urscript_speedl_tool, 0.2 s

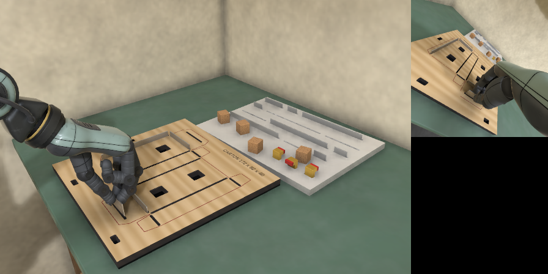R -178 397 531, 10 99 -5, 83 -5 55, 0, tips 20 48 148, 31 64 150, 8 65 149, -13 51 68. Base. Camera 447, -3 48 87, 100 5 0

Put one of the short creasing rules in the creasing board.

speedl(in_tool([0.005, 0.003, 0.017, 0.00, 0.00, 0.00]), a=5)
rq_move(255)
set_thumb([0.000, 0.000, 0.000])
set_index([0.000, 0.000, 0.000])
set_middle([0.000, 0.000, 0.000])
set_ring([0.000, 0.000, 0.000])
set_base([0.000, 0.000, 0.00])
